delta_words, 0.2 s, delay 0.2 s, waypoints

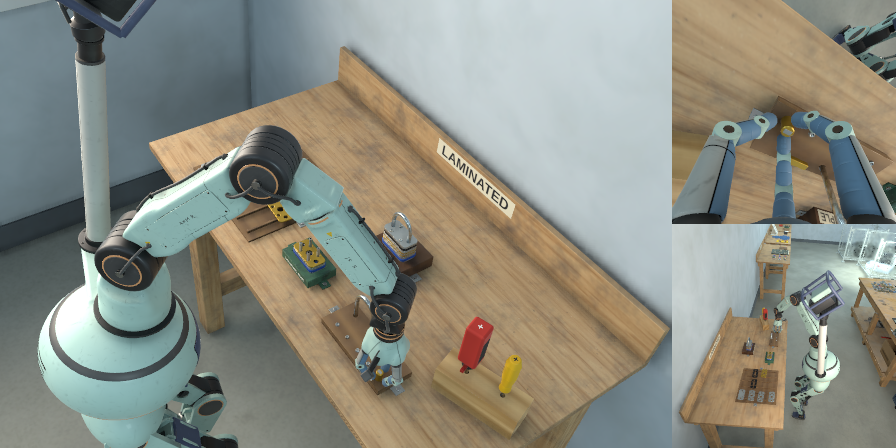R 159 1281 824, 1 100 0, -54 0 84, 21, tips 0 -18 148, 17 9 148, -16 9 148. Base. Camera 1317, 4 71 70, 100 -5 0

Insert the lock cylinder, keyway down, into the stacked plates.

R close 21t500506500i495497499m506497499 B499500500
